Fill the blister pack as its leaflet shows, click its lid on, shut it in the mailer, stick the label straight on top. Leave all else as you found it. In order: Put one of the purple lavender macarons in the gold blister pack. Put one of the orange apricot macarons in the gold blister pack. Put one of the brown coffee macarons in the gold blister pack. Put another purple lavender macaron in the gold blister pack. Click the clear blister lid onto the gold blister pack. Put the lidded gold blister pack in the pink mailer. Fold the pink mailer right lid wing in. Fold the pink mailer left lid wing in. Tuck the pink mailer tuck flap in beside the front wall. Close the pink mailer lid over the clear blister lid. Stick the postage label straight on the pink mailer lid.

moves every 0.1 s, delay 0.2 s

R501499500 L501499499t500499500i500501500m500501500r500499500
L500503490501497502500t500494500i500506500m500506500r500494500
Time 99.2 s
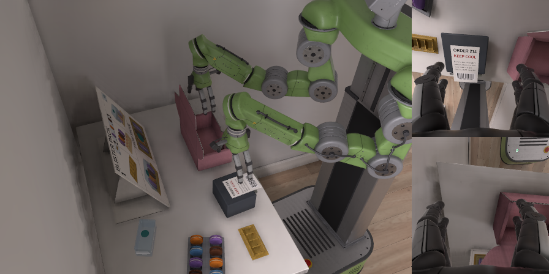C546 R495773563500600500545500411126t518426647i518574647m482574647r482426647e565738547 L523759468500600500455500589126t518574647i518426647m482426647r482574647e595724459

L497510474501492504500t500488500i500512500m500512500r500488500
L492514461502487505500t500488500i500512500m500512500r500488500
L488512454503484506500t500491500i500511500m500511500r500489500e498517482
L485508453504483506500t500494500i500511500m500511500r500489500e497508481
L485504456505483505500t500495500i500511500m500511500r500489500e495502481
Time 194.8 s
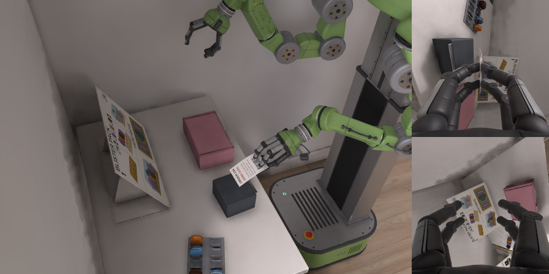C546 R493704557441580489581558489066t518459647i518541646m482541646r482460647e574716573 L545754466417543465460410483000t519505645i518495645m482496645r482506645e671749486

L491500515499505499500
L481499531498510497500
L474497541497511496500
L473495544497509497500
L472494546499507497500
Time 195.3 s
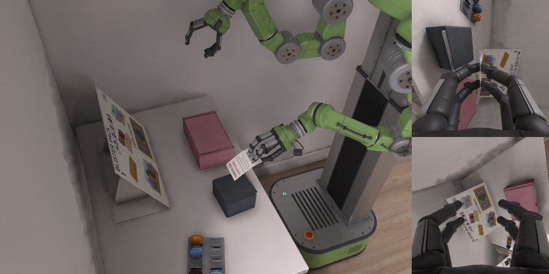C546 R493704557441580489581558489066t518459647i518541646m482541646r482460647e574716573 L539754474415545471457410488000t519505645i518495645m482496645r482506645e667750484

L472493546500506497500
R502499500 L472493545500504498500
L472494546
L472496546501500499500
L472497546502499499500
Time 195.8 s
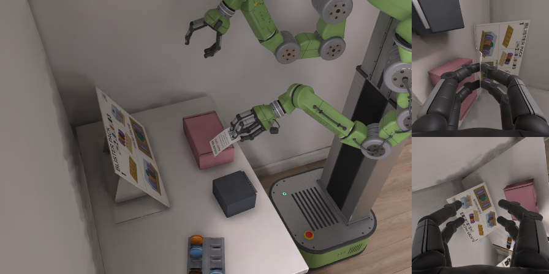C546 R493704557441580489581558489066t518459647i518541646m482541646r482460647e574716573 L524751497415548478452412495000t519505645i518495645m482496645r482506645e646752486

L473501543503498499500
L477505538503496500500
L483509531504495500500
L490511522504495500500
L495508512503496501500
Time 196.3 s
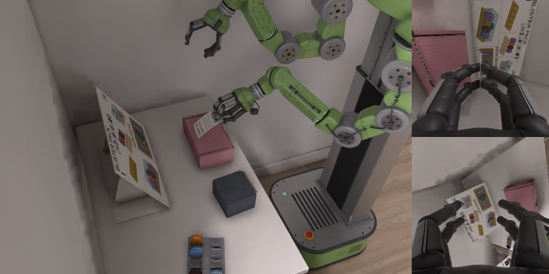C546 R493704557441580489581558489066t518459647i518541646m482541646r482460647e574716573 L510752519417549475452413489000t519505645i518495645m482496645r482506645e625749497

L499503505
L501500501500500500500
hold
hold
hold
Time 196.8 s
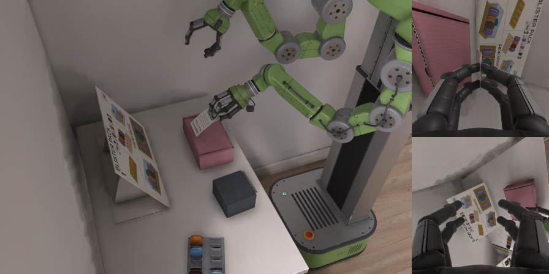C546 R493704557441580489581558489066t518459647i518541646m482541646r482460647e574716573 L507755524418550473453413485000t519505645i518495645m482496645r482506645e621748501

hold
hold
L502499498
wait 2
Lt500474484m500534475
hold
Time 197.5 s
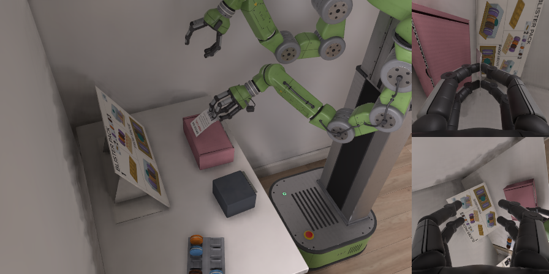C546 R493704557441580489581558489066t518459647i518541646m482541646r482460647e574716573 L508755524418550473453413485000t519505645i518495645m482496645r482506645e621748501

L501501500
L502507500
L503514500501499500500
L505517500501499498500
L505516500502500495500
L506516501503500492500
L506515501504500490500
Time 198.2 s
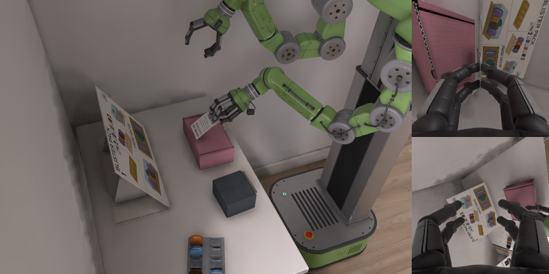C546 R493704557441580489581558489066t518459647i518541646m482541646r482460647e574716573 L508760524418551473452414484000t519505645i518495645m482496645r482506645e622749501

L505514501504500487500
L504513500505500485500
L503509500505500486500
L503507500505500486500t500480489i500529482m500527483r500472483
L501503500504500488500t500493497i500511495m500510495r500490495
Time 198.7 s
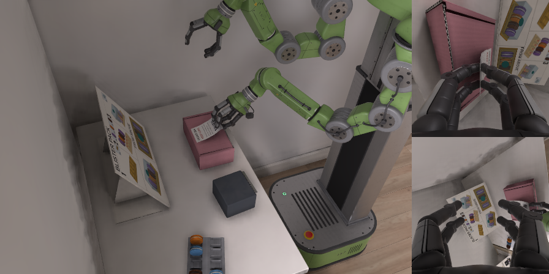C546 R493704557441580489581558489066t518459647i518541646m482541646r482460647e574716573 L511768524430567476436426478000t519505645i518495645m482496645r482506645e619748501

L498499499504500489500t500501500i500499500m500499500r500501500
L497498498503500490500
L496498498503500490500i500501500m500501500r500499500
L497499498503500490500i500500499m500501499r500499499
L497499498504500489500t500502499i500498499m500499499r500501499
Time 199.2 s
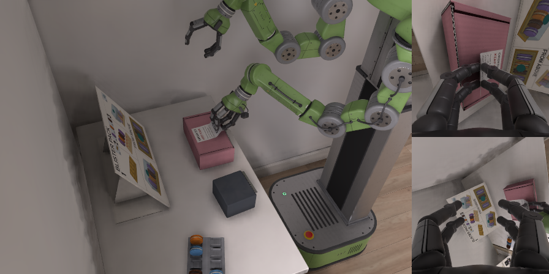C546 R493704557441580489581558489066t518459647i518541646m482541646r482460647e574716573 L511771524446582482422443474000t519507646i518494645m482494645r482508645e611743503

L497500498504500489500t500509500i500490500m500490500r500509500
L496499498504500490500t500505500i500494501m500493501r500505501
L497500498503500490500t500508501i500488501m500490501r500509501
L497500498503500490500i500490501m500495501r500505501
L497501497504500490500t500509501i500484501m500491501r500510501
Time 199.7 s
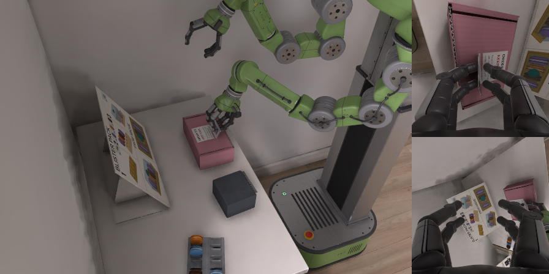C546 R493704557441580489581558489066t518459647i518541646m482541646r482460647e574716573 L509771524462592487413460470009t519513646i518488645m482488645r482514645e601737504

L496501497504500490500t500503500i500489501m500496500r500504500
L496501497504500489500t500507500i500487500m500492500r500508500
L497500498504500489500t500507500i500488500m500491500r500506500
L497501498504500488500i500496500m500491500
L498503499504500487500i500503500m500493500
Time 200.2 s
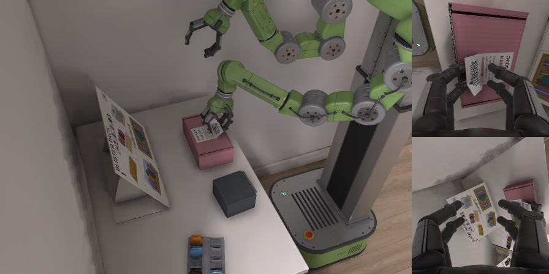C546 R493704557441580489581558489066t518459647i518541646m482541646r482460647e574716573 L507772523480598493407479469032t519521646i518472646m482478646r482522646e591729504

L498502499505500486500i500506500m500495500
L498502499505500486500t500503500i500502500m500495500r500503500
L499502498505500488500
L501502498504500490500t500503500i500498500m500496500r500504500
L503502499502500494500t500505500i500497500m500494500r500506500
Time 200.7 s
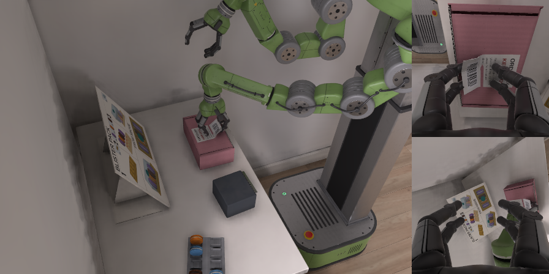C546 R493704557441580489581558489066t518459647i518541646m482541646r482460647e575716573 L506774523504600501405504468041t519528647i518470646m482469646r482527646e578718503

L505502500t500506501r500507501
L507502501t500510501i500496500m500491500r500510501
L506502500i500498500m500498500
L505502500t500511500i500495500m500499500r500511500
L504502500r500510500
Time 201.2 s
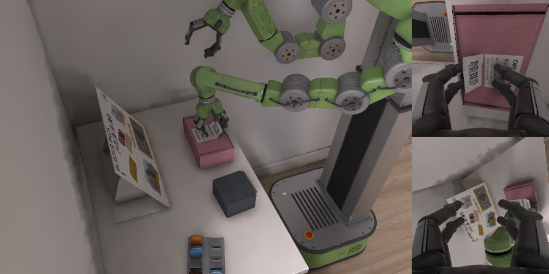C546 R493704557441580488581558489066t518459647i518541646m482541646r482460647e575716573 L506773523513599504406513468049t519532646i518467646m482463646r482532646e574713503

L504502500t500512500i500494500m500497500r500512500
L505502500r500511500
L505502499t500510500i500494500m500495500r500512500
L505502499t500508500r500510500
hold
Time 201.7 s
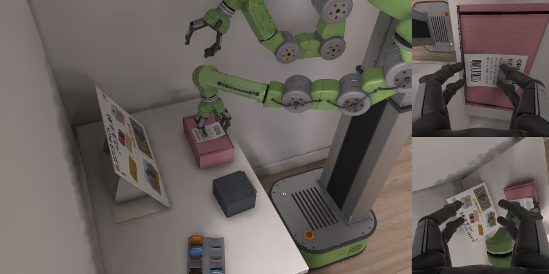C546 R493704557441580488581558489066t518459647i518541646m482541646r482460647e574716573 L508773524512599504406513468066t519543646i518461646m482461646r482542646e575714503

Lt500502500i500501500m500501500r500502501
Lt500493501i500509500m500508500r500490501
Lt500485500i500518498m500518498r500480499
L502502499t500479498i500525495m500525495r500471496
L501496498499500502500t500484498i500514498m500514498r500481497
